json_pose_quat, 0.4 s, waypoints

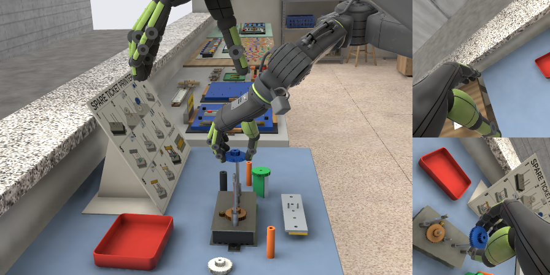R 502 -282 159, -1 -26 -96, 100 -5 0, 36, tips 15 20 124, 21 70 126, 4 71 125, -13 65 122, -28 67 109. L 551 67 409, 0 0 -100, -100 0 0, 96, tips 15 12 123, 21 -106 124, 4 -106 125, -13 -107 122, -28 -104 102. Base. Camera 503 619 513, 6 -94 -33, -100 -5 -3
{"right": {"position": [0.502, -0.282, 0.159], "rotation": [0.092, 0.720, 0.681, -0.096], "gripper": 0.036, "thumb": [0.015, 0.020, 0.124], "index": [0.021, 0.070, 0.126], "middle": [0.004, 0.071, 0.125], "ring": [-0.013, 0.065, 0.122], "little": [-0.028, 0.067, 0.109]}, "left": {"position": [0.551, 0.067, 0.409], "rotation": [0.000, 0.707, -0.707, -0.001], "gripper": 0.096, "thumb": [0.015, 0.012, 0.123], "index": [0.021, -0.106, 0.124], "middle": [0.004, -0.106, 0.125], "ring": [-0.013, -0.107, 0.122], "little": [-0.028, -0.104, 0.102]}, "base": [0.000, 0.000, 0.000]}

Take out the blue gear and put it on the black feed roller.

{"right": {"position": [0.521, -0.370, 0.170], "rotation": [0.093, 0.721, 0.681, -0.095], "gripper": 0.021, "thumb": [0.016, 0.032, 0.122], "index": [0.021, 0.064, 0.124], "middle": [0.004, 0.067, 0.124], "little": [-0.028, 0.068, 0.109]}, "left": {"position": [0.551, 0.066, 0.410]}}
